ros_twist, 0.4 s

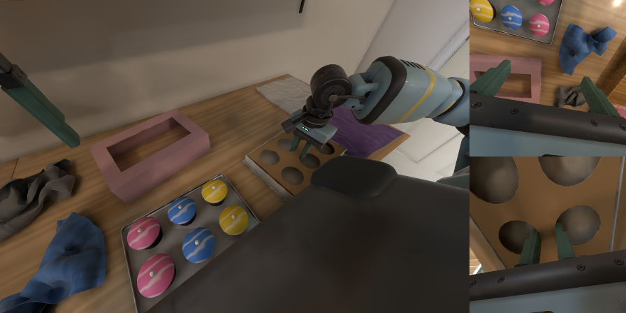R 347 -396 30, 1 0 -100, 100 8 1, 23. L 421 99 271, 0 0 -100, 0 100 0, 110. Base. Head -35 50. Camera 193 -44 398, 53 -37 -77, -57 -82 0

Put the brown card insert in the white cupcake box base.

right_twist: {linear: {x: 0.000, y: 0.000, z: -0.011}, angular: {x: 0.00, y: 0.00, z: 0.00}}
right_gripper: {position: 0.020}
left_twist: {linear: {x: 0.000, y: 0.000, z: 0.000}, angular: {x: 0.00, y: 0.00, z: 0.00}}
left_gripper: {position: 0.110}
cmd_vel: {linear: {x: 0.000, y: 0.000}, angular: {z: 0.000}}
head: {pan: 0.00, tilt: 0.00}
